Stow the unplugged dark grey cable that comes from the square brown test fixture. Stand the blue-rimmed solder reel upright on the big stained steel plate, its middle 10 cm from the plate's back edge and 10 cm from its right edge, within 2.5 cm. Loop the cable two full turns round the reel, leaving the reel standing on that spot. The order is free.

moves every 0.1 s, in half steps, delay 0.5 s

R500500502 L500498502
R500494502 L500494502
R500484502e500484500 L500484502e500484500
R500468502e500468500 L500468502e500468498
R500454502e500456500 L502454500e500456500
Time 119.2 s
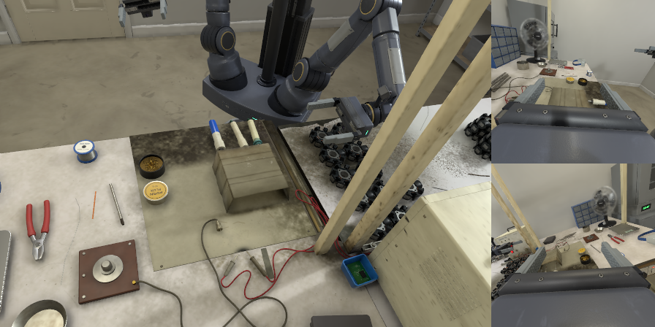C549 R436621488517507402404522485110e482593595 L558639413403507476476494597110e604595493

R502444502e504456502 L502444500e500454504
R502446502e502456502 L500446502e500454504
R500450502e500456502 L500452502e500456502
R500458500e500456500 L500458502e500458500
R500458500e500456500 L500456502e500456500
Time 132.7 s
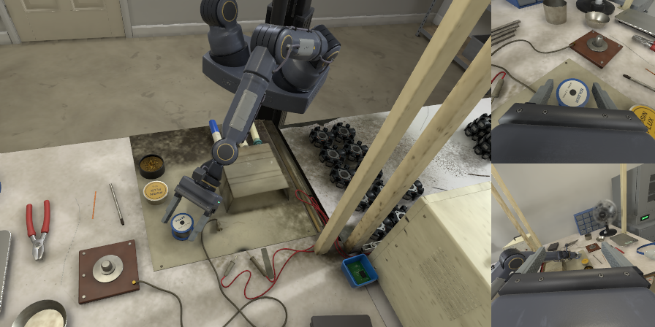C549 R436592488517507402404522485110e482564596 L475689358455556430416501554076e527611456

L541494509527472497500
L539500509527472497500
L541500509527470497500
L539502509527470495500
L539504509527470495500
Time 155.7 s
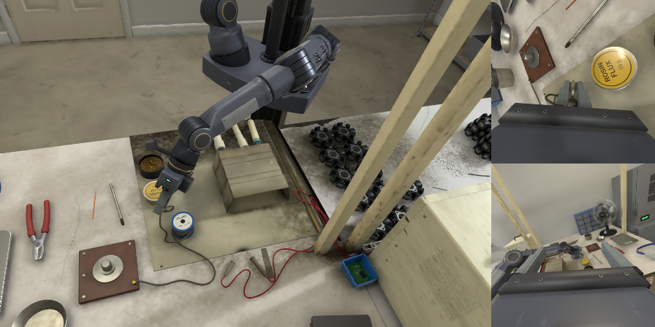C549 R436592488517507402404522485110e482564596 L462689373464583457525553581014e544620443

L542506505509502489500
L524502501
L510500501
hold
hold
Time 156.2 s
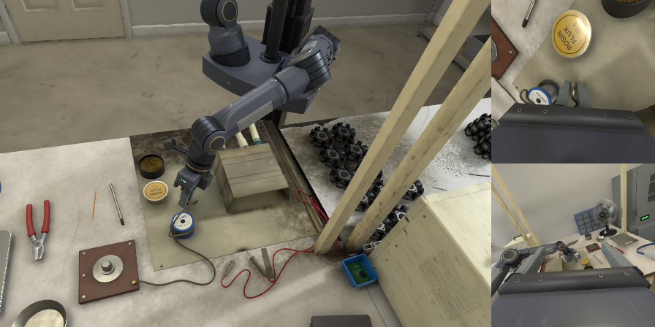C549 R436592488517507402404522485110e482564596 L478694382476595478542530585014e552618440

L480494498495494507500
L456490495490486515500
L443486489487480521500
L444484483487476523500e475494511
L450480476487472525500
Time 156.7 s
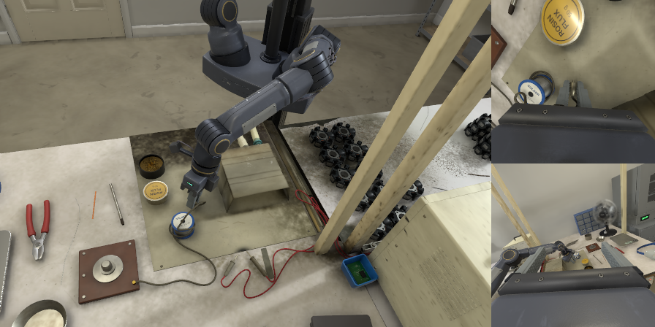C549 R436591488517507402404522485110e482564596 L482695382479596481544526586014e554618439

L457480473487470527500
L460488465487472527500
L459496457485474526500
L460500445481474524500
L465498435481474522500
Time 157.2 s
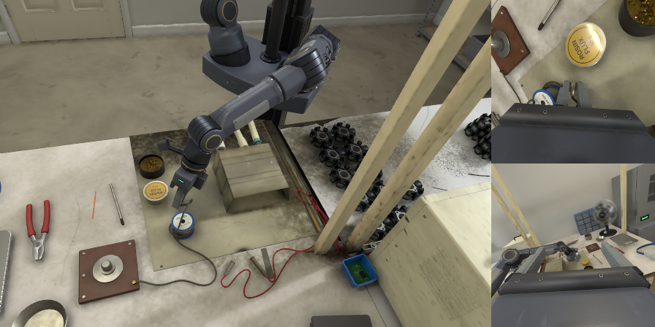C549 R436591488517507402404522485110e482564596 L470693379470590470526538589014e550618440

L479492423481474522500
L496488417483474522500
L515486421486476518500
L526486433490480517500
L533486445492484513500
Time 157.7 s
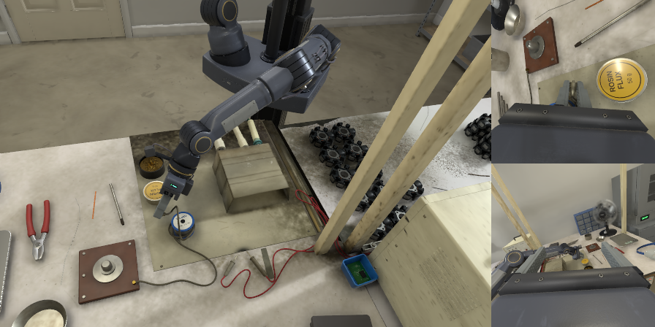C549 R436592488517507402404522485110e482564596 L460691368461577450494552585014e543620443

L531488463495488509500
L518492482
hold
hold
hold
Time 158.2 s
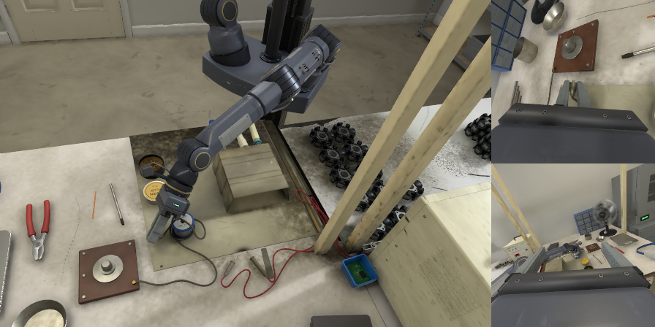C549 R436592488517507402404522485110e482564596 L461689349461564434468558575014e536633443

L489498505501496512500
L475498507501492524500
L464496512502492532500
L458492515502494534500
L451494522502498534500
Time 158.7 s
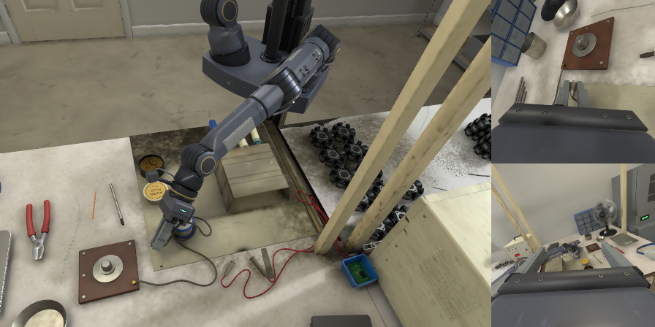C549 R436591488517507402404522485110e482564596 L464688345462562431464559572014e537635443

L444504532504502531500
L443512538509506523500
L445514542510508517500
L450510546509510509500
L451504555506512503500
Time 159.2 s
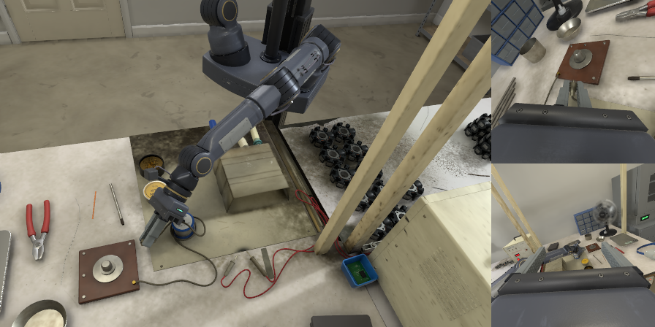C549 R436592488517507402404522485110e482564596 L456687347452553430448547571014e536635443

L457502553506512497500
L464504550507512493500
L473506541509508493500e482500514
Re498502498 L482506534507506495500
L489502521
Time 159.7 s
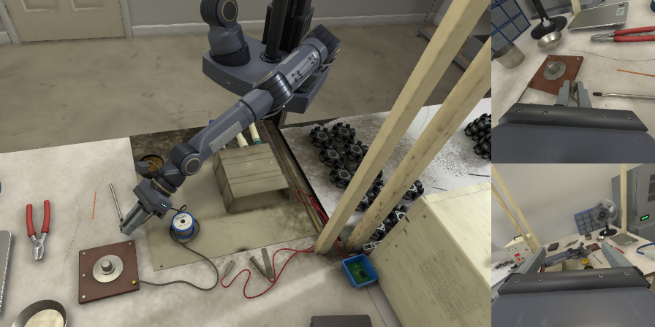C549 R436592488517507402404522485110e482564596 L441690357440549436445533577014e532641445

L499502510
L502494502500500500500
L504498500
hold
hold
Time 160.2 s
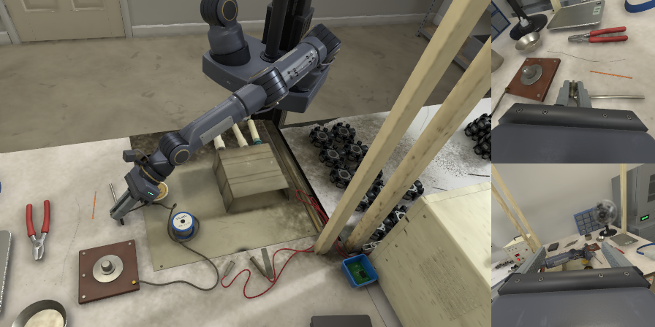C549 R436592488517507402404522485110e482564595 L433692368438555444453531583014e528639448

L486496518495508493500
L469496537488516486500
L459494554484522482500
L465492558482526480500
L473488557483528476500
